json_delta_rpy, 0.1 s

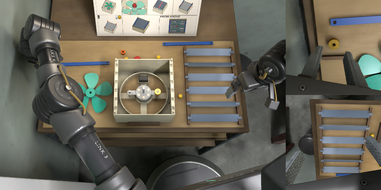R 355 -127 256, 0 0 -100, 0 100 0, 110. L 658 471 78, 0 0 -100, -49 -87 0, 38. Base. Camera 168 260 1045, 30 -9 -95, -25 -97 1

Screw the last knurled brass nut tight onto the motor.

{"left": {"position": {"x": -0.3, "y": 0.1, "z": -8.2}}}
